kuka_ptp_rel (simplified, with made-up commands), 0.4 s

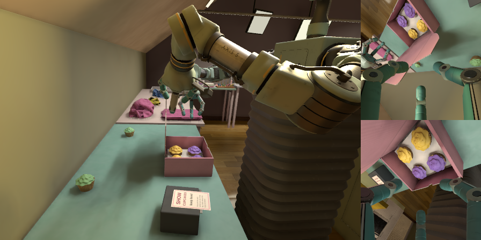R joints 65 54 -68 111 -109 85 6, 458 -172 222, 1 51 -86, -93 -30 -19, 70, tips 0 -43 147, 37 22 146, -37 21 146. L joints 73 40 -50 85 135 -107 -24, 568 155 356, 5 -64 -77, 21 76 -62, 48, tips 0 32 147, 28 -16 147, -28 -16 146. Torso joints 464. Base. Camera 609 735 480, -10 -95 -30, -99 9 4

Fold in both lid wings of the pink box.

R: PTP_REL {A1 8.71, A2 0.56, A3 -0.55, A4 -14.64, A5 6.16, A6 7.98, A7 -30.83}
R: GRIP(71.3)
L: PTP_REL {A1 0.45, A2 -9.18, A3 -0.84, A4 -9.54, A5 -4.08, A6 -5.00, A7 -13.66}
L: GRIP(48.3)
